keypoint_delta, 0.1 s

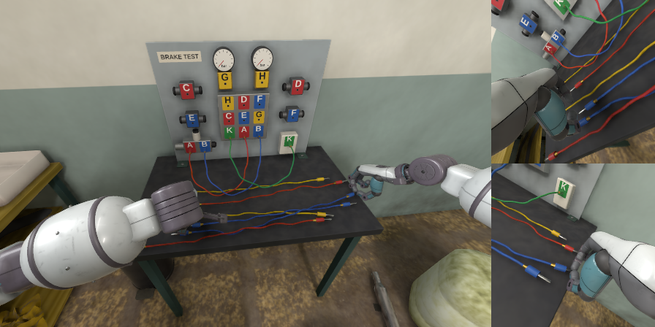R 426 558 528, -19 98 1, -29 -6 96, 0, tips 24 45 132, 28 65 135, 9 55 85. L -195 521 377, -29 96 1, 15 5 -99, 10, tips 24 -36 133, 26 -79 135, 9 -54 92. Base. Head -3 38. Camera 557, 0 62 79, 100 0 0

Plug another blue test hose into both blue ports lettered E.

R502500507501501499500501498t501503499i501496498m500500499 L500500500501501496499500505t500500500i500499499m500500500 B500500500
